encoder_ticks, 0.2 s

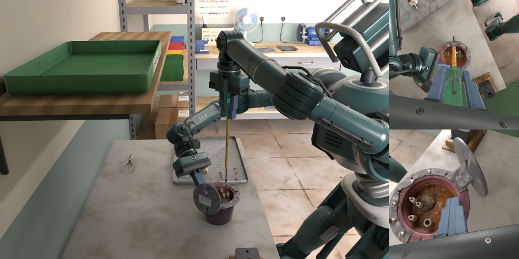R joints 81 15 -91 61 -50 74 -92, 495 39 100, -37 62 -69, 80 59 10, 0. L joints 118 9 -88 79 -63 101 -62, 421 -18 335, 0 -1 -100, -71 71 -1, 23. Torso joints 351. Base. Camera 568 956 703, -5 -92 -39, -100 5 -1
2973,2220,1016,2738,1483,2893,1002,0,3396,2152,1048,2946,1333,3195,1346,23,351,0,0,2048

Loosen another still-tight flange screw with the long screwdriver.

2970,2214,1013,2725,1481,2898,999,0,3378,2152,1036,2961,1320,3180,1345,0,350,0,0,2048
